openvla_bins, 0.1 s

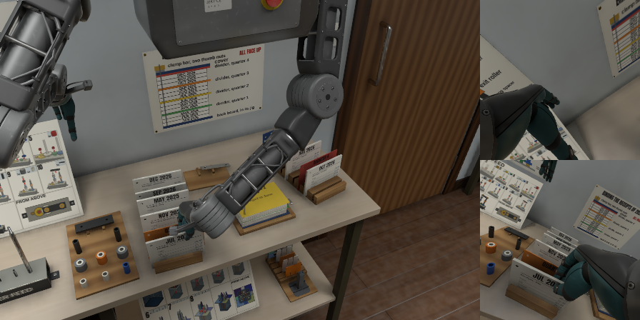R -139 190 1069, -18 73 66, -30 -68 67, 1, tips 15 39 124, 24 54 125, 6 55 125, -10 41 59. L -463 -95 1135, 0 79 61, 39 56 -73, 96, tips 15 12 123, 21 -106 124, 4 -106 125, -13 -107 122. Base. Camera 915, 0 -79 -61

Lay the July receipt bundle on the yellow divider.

128 117 119 128 128 128 0 128 128 128 128 128 128 128 128 128 128 128 128 128 128 128 128 128 128 255 128 128 128 128 128 128 128 128 128 128 128 128 128 128 128
